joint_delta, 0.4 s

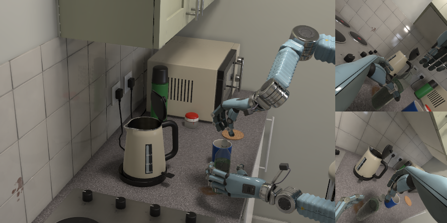R joints 108 0 -87 90 -120 97 -56, 419 217 246, 0 0 -100, 98 -18 0, 34, tips 16 64 127, 25 114 127, 7 115 128, -11 115 123, -28 118 106. L joints -34 11 -2 119 6 3 91, 385 242 124, 71 -70 -8, -71 -71 0, 85, tips 16 -39 127, 25 -140 128, 7 -140 127, -11 -140 122, -28 -142 107. Torso joints 553. Camera -345 1412 943, 59 -69 -41, -75 -66 4

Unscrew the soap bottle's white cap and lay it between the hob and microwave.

R500500500500500500500501t500500500i500501500m500500500r500500500l500500500 L552445482466474474465489t500495500i500506500m500505500r500505500l500504500
